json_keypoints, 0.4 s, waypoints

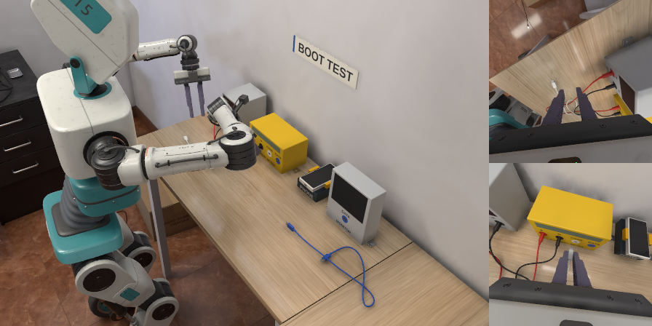R 547 -47 81, 52 9 -85, 22 -97 3, 12. L 450 241 88, -8 -41 -91, 98 -20 0, 30. Base. Camera -68 -1217 1109, 34 69 -63, 90 -44 0
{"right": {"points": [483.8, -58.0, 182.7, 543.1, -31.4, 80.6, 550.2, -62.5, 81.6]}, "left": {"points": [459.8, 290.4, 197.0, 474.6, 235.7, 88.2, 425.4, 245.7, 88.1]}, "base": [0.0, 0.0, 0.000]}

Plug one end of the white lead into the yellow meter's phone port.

{"right": {"points": [504.7, -59.8, 158.3, 566.2, -42.0, 56.2, 568.8, -62.1, 56.3]}, "left": {"points": [459.8, 290.6, 196.5, 474.6, 235.9, 87.8, 425.3, 245.9, 87.7]}}
